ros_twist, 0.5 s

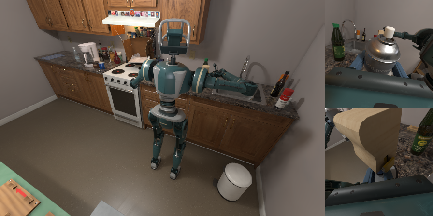R 418 -181 1161, 42 78 -46, 88 -47 0, 21. L 399 167 1216, 10 -100 1, -100 -10 -1, 66. Base. Camera -892 -363 1698, 73 35 -59, 44 -90 1

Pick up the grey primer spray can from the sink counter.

right_twist: {linear: {x: 0.000, y: 0.000, z: 0.000}, angular: {x: 0.00, y: 0.00, z: 0.00}}
right_gripper: {position: 0.000}
left_twist: {linear: {x: 0.000, y: 0.000, z: 0.000}, angular: {x: 0.00, y: 0.00, z: 0.00}}
left_gripper: {position: 0.056}
cmd_vel: {linear: {x: -0.006, y: 0.051}, angular: {z: -0.030}}
